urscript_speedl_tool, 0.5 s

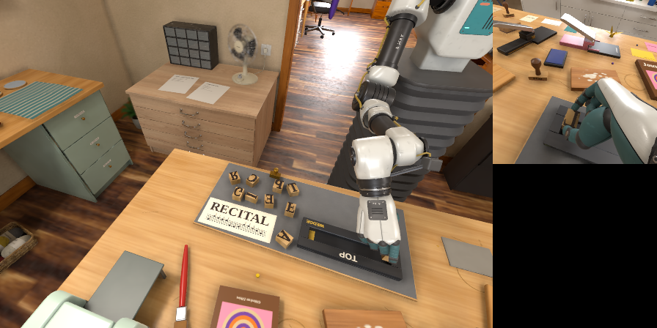R 335 490 231, 44 88 -16, -35 0 -94, 17, tips 15 24 124, 15 68 125, 6 45 63, -10 43 56, -22 42 51. Base. Camera 559, 2 70 71, 100 -2 0

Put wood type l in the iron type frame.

speedl(in_tool([-0.013, -0.006, 0.018, 0.03, 0.01, -0.01]), a=5)
rq_move(250)
set_thumb([0.000, 0.000, 0.000])
set_index([0.000, 0.000, 0.000])
set_middle([0.000, 0.000, 0.000])
set_ring([0.000, 0.000, 0.000])
set_little([0.000, 0.000, 0.000])
set_base([0.000, 0.000, 0.000])
